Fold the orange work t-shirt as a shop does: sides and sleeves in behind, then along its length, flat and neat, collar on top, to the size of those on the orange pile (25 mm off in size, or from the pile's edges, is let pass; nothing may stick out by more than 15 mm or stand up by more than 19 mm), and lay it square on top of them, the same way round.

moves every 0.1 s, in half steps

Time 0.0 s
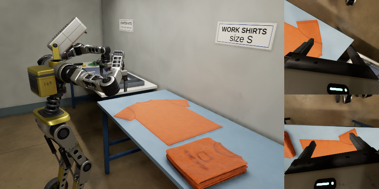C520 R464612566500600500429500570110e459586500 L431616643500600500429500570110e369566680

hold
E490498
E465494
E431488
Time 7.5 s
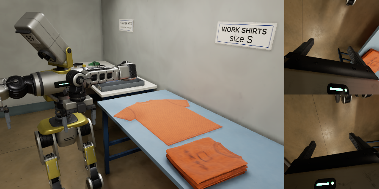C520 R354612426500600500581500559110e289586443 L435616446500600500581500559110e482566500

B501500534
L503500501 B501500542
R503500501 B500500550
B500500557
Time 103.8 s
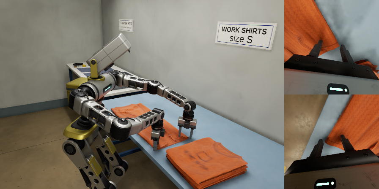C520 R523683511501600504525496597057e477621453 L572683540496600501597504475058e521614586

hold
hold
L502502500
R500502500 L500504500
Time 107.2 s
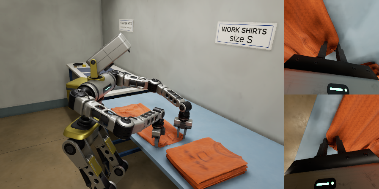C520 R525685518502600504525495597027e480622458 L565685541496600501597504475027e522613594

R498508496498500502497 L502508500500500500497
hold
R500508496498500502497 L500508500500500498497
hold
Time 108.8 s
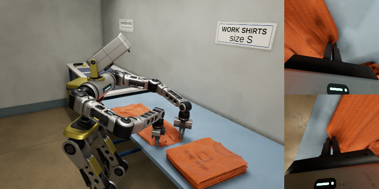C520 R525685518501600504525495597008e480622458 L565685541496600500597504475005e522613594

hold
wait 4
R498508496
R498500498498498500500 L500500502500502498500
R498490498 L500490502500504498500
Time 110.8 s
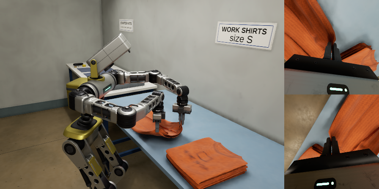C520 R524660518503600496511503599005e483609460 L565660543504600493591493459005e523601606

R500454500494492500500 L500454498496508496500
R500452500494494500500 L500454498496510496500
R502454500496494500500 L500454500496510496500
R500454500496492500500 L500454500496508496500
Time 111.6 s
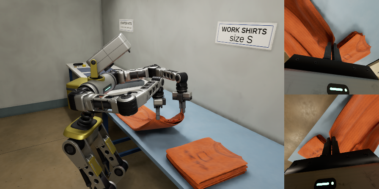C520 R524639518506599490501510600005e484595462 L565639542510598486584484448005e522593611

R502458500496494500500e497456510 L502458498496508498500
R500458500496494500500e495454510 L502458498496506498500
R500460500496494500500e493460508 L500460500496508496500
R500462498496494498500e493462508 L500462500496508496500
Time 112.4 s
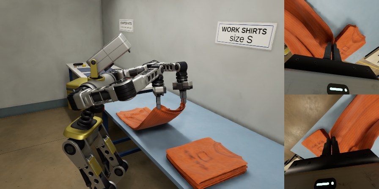C520 R525623518508599485493515599005e482579466 L565623542513597480577478440005e521586612

R502474500498496500500e491472507 L500476500
R500478500498496500500e492476505 L500478500498504498500
R500488500e496486504 L500486498
R500496500
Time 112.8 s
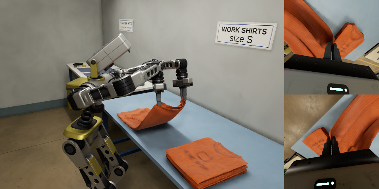C520 R525619518508598485491516598005e480574467 L565619541513597478575476439005e520584612

hold
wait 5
R500498498 L500498500
R500488498500498500500 L502488498500502500500
R502478496500494500500 L502478498500504500500
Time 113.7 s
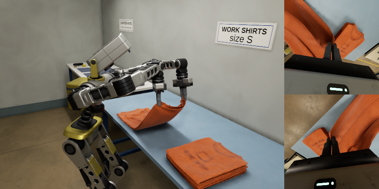C520 R525618518508598485491516598005e480574467 L565618541513597478575476438005e520584612

R502470496500494502500e490478505 L502472498502504498500
R500468498500494502500e485468507 L502468498502506498500
R498468502500492502500e489474509 L500468502502506500500
R496470506502490502500 L497470508502506500500
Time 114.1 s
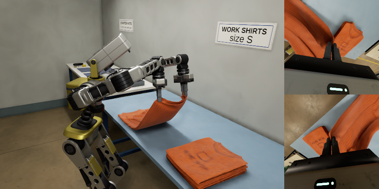C520 R525612517508599485486516598005e478569468 L565612541513597479572476435005e520581609

R493474513502490502500 L493476515502506500500
R486480523502492502500 L486480521502508500500
R481486533500492502500 L482486531504508500500e490488531
R477492538500490502500 L477492538504508498500
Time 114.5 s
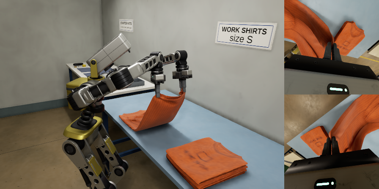C520 R522607522507599487479514597005e478567471 L563607546511597480569478431005e518578613

R475498542502488502500 L475498544502508498500
R473500544502488502500 L472502546502508500500
R472502546502490502500 L475502544504508502500
R475502544502490502500 L475502542504508500500
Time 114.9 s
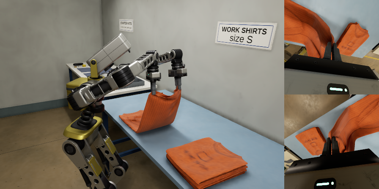C520 R516607532507599489471513595005e479566475 L557607556511598482564479426005e516579623

R477504540502490504500 L475502540502508500500
R477504538502490504500 L477502540502508500500
R479504536502490502500 L479502536504508500500
R479504535502490502500 L479502535504508500500
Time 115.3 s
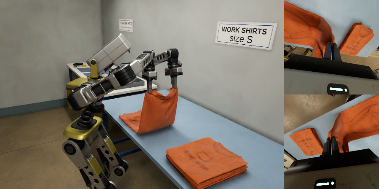C520 R511608540506599490464511592005e480566480 L552608564510598483560480422005e514581632

R479502533502490502500 L481504533502508500500
R482502531502490502500 L484504531502506500500
R486502527502492502500 L486502527502506500500
R486502523502494502500 L486502523502506500500
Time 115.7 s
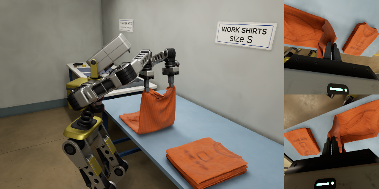C520 R508608547505600492457510590005e481566484 L548608571510598484555481419005e511583638

R488502521500494502500 L488502521502504500500
R491502517500494500500 L489502517502504500500
R493502512 L493500510
Re496494502
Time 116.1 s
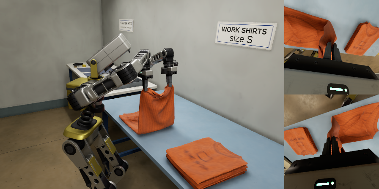C520 R505609551505600492454509588005e482566487 L546609575509598485553482417005e510584641

Le498492500
hold
hold
hold
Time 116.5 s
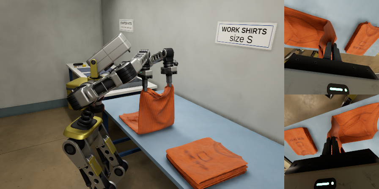C520 R505609551505600492454509588005e481565487 L546609575509598485553482417005e509583641

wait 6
L500502500
hold
R500502500e504494498 Le500492504
Re506486496 Le500486506
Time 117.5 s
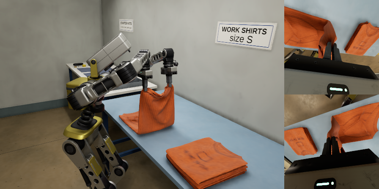C520 R505609551505600492454509588005e482564487 L546609575509598485553482417005e509582642

Re506482494 Le499482508
Re508480495 Le499480508
Re508478495 Le499478508
R500500500e508478497 Le499478508
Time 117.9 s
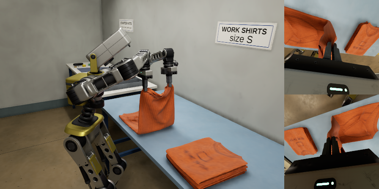C520 R505609551505600492454509588005e483560486 L546609575509598485553482417005e509578643

Re506480496 Le499478508
Re506480496 Le500480506
R500500500e506484498 Le500482504
R500498500e504488498 L500498500e500486504
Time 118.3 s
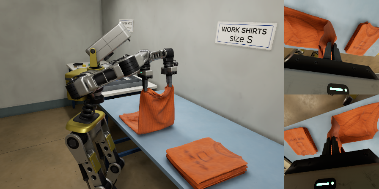C520 R505609551505600492454509588005e485555485 L546609575509598485553482417005e509573645

Re502492500 Le500492502
hold
hold
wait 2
L500498498 B500500501
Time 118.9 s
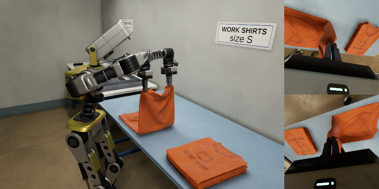C520 R505609551505600492454509588005e485555485 L546609575509598485553482417005e509572645

R500500498 B500500502
L500500498 B500500504
R500500496 L500500496500502500500 B500500505
R500500496500502500500 L501500494 B500500506
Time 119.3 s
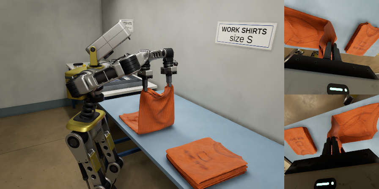C520 R506609551505600492453509588005e486555485 L546609575509598485553482417005e508572645

R499500494 L503500490500502500500 B500500507
R499500494500502500500 L503500488500502500500 B500500509
R499498492500502502500 L501500488500504500500 B500500510
R501498490500504502500 L501500486500504500500 B500500511
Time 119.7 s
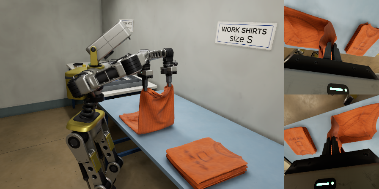C520 R505609552504600492453509588005e487555486 L546609576509598485554482418005e507572646

R501500488500504500500 L504500482500504500500 B500500512
R500500486500504500500 L504498480500504500500 B500500513
R500500486500504500500 L503498480500504500500 B500500514
R498500486500506500500 L503500478500506500500 B500500515
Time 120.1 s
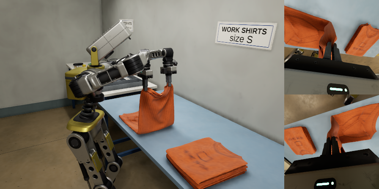C520 R506609552504600492452509587005e489555486 L546609577509598485555483418005e505572646

R498500484500506500500 L506500475500506500500 B500500516
R501500482500506500500 L506500475500506500500 B500500517
R502500480500506500500 L505500472500506500500 B500500519
R500500480500506500500 L506500471500506500500 B500500520
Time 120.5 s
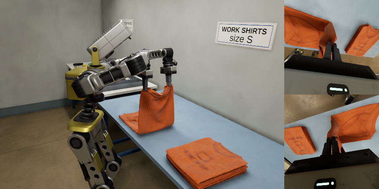C520 R506609553505600493452509587005e492555485 L546609578509598485556483419005e504571646

R498498479500506500500 L505500468500508498500 B500500520
R499498477500508500500 L506500466500508498500 B500500520
R500500475498508500500 L507500465500508500500 B500500521
R500500475498508500500 L508500463500508500500e516492469 B500500522
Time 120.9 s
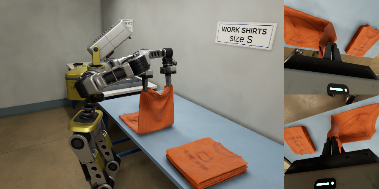C520 R506609553505600492451509587005e496555485 L545609578509599485556483419005e501571645

R499500475500508500500 L508500463500508500500e514490471 B500500522
R499500475500508500500 L507498462498510499500 B500500523
R500500475499508502500 L506498460498510499500 B500500524
R500500475499510502500 L507500460500508500500 B500500524
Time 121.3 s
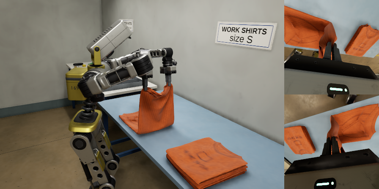C520 R505609554505600492451509587005e500554486 L545609579509598485556482419005e498570644

R499500472500510500500 L508500460500510500500 B500500524
R499500470500508500500 L509500459500510500500 B500500524
R500500472500508500500e491494473 L508500458500510500500 B500500524
R501500472500510500500 L507500457500510500500 B500500525
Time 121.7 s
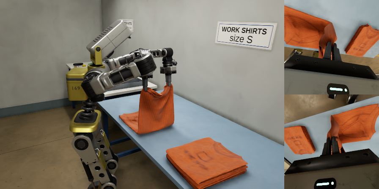C520 R506609554505600492451509587005e503554485 L545609579509598485556483419005e496570642

R499498471500510500500 L508500458500510500500 B500500525
R498498471500510500500 L509500458501510498500 B500500525
R499500470500510500500 L508500457501510498500 B500500524
R499500470500510500500 L508498457500510500500e512490463 B500500524
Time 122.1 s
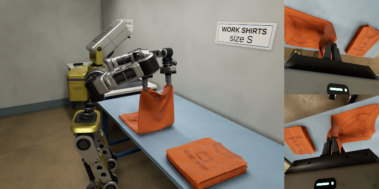C520 R505609553505600493451509587005e507554485 L545609579509599486555483419005e493569639

R500500470500510500500 L509498457498510499500 B500500524
R500500470499510502500 L508500456498510499500 B500500524
R500500472499508502500 L508500458500508500500 B500500524
R500500472500508500500 L509500459500508500500 B500500523
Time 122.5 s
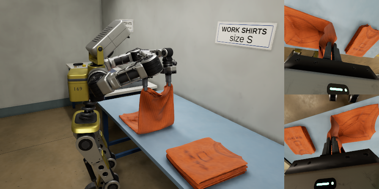C520 R506609553504600493451509587005e511555486 L545609579509598485556483419005e490568636

R498500473500510500500 L508500458500510500500 B500500522
R499500473498510499500 L508500459500510500500 B500500522
R499500473498508499500 L507500461500510500500 B500500522
R500500476500508500500 L507500463500508500500 B500500521
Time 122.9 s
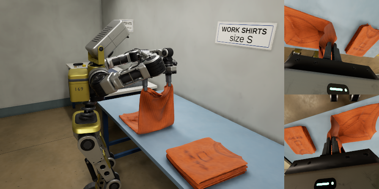C520 R505609553505600492451509587005e515555486 L546609578509598485555483418005e487569633

R501500476500508500500e492496474 L506500462500508500500 B500500520
R499498474500508500500 L506500462501508498500 B500500519
R498498476500508500500 L507500465500508497500 B500500518
R500500477500508500500 L506500467498508499500 B500500517
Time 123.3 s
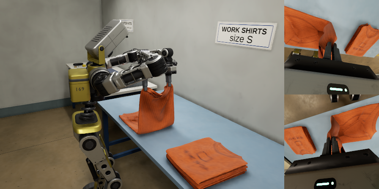C520 R505609552505600492452509587005e517555486 L546609577510598485555482418005e485569629

R499500479500508500500 L507500470500508500500 B500500516
R500500479499506502500 L506500468500508500500 B500500515
R500500482500506500500 L505498470500506500500 B500500515
R499500483500506500500 L504500474500506500500 B500500514
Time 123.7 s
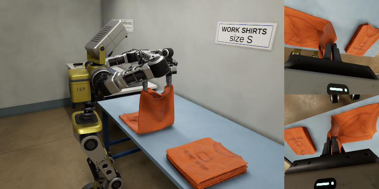C520 R506609552505600492453509588005e519556486 L546609576509598485554482418005e483569626

R499500483500506500500 L505500477500506500500e504492474 B500500512
R499500483500506500500 L503500476500506500500 B500500511
R500500483 L505498477500504500500 B500500510
R500500486499504501500 L505500480500504500500 B500500508
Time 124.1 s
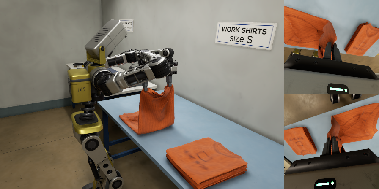C520 R505609551505600492453509588005e521557486 L546609575509598485554483418005e482568622

R500500489 L503500483500504500500 B500500507
R500500492500504500500 L501500484500504500500 B500500506
R499500493 L501500487 B500500505
R499498493500502500500 L503500489500502500500 B500500504
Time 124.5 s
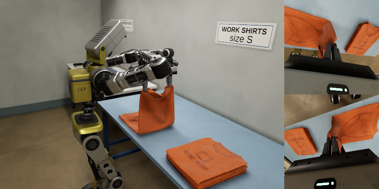C520 R505609551504600492454509588005e521558485 L546609574509598485553483417005e481569620

R500498494 L503500492500502500500
R500500494500502500500 L501500493
L500500494501502499500
R500500497
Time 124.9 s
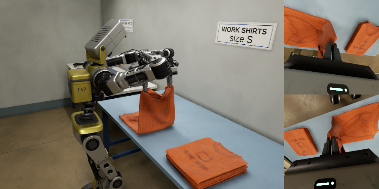C520 R505609550504600492455509589005e521558485 L546609573509599485552483416005e481569618

L501498499
hold
hold
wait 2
E490502
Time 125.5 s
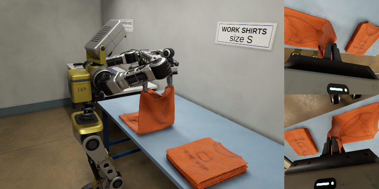C520 R505609550504600492455509589005e521558484 L547609573509599485552483416005e481569618

E465507
E435514
E413519
E413520
